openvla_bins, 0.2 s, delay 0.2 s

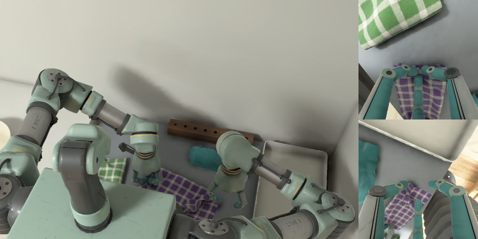R 148 230 1281, 3 65 76, -39 70 -59, 50, tips 0 -33 147, 28 16 146, -29 16 146. L -102 196 1401, -1 65 76, 2 -76 65, 7, tips 0 15 141, 9 -5 140, -9 -5 140. Camera 1205, 0 -65 -76

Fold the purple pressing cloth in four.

128 128 128 128 128 128 89 128 128 128 128 128 128 128 128 128 129 129 129 128 128 128 0 128 129 129 129 127 129 127 128 129
